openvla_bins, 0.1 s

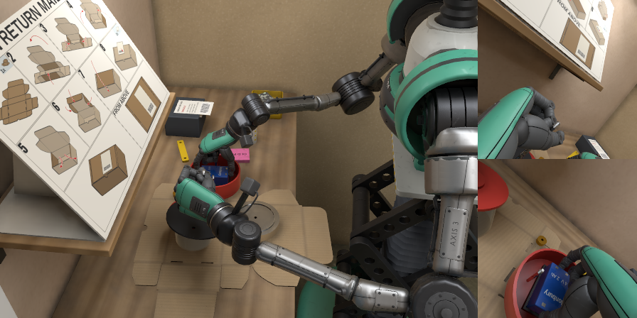R -67 35 1228, -2 78 62, -100 -4 3, 48, tips 15 4 124, 15 88 124, 6 45 63, -10 43 56, -22 42 50. L -87 21 957, -1 -48 88, 97 22 13, 0, tips 9 -38 125, 20 -38 72, 6 -37 71, -9 -37 59, -22 -38 55. Base. Camera 839, 0 -78 -62

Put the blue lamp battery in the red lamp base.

128 129 129 128 128 128 86 128 128 128 128 128 128 128 128 128 128 128 128 128 128 128 128 128 128 128 128 128 0 128 128 128 128 128 128 128 128 128 128 128 128 128 128 128 128 128 128
